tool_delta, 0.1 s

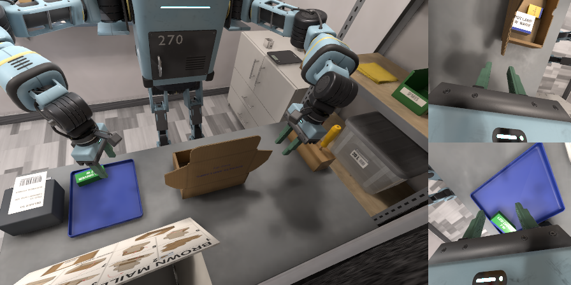R -258 570 362, 15 99 -1, 0 -1 -100, 64. L 266 472 404, -26 96 -7, -33 -2 95, 34. Base. Camera 673, 9 76 64, 99 -12 0

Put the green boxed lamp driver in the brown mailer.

R460498501504500469500 L500500500 B500500500
